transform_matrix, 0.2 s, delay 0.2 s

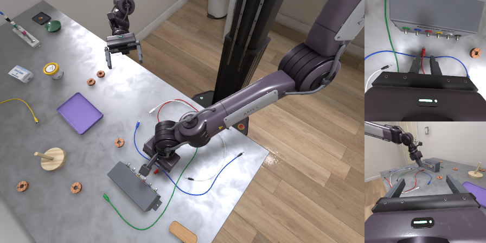R 342 -271 957, 57 82 -9, 82 -57 3, 110. L 533 81 855, 33 -9 -94, 6 -99 12, 25. Base. Camera 538 247 1490, -27 -31 -91, -68 74 -5
right matrix: 0.022 0.823 0.568 0.342 0.089 -0.567 0.819 -0.271 0.996 0.033 -0.085 0.957; gripper: 0.110
left matrix: 0.941 0.064 0.332 0.533 0.099 -0.991 -0.088 0.081 0.324 0.115 -0.939 0.855; gripper: 0.025
base: 0.000 0.000 0.000

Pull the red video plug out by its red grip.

right matrix: 0.021 0.823 0.568 0.342 0.090 -0.567 0.819 -0.270 0.996 0.034 -0.086 0.957
left matrix: 0.941 0.065 0.331 0.516 0.100 -0.991 -0.088 0.086 0.322 0.116 -0.940 0.921
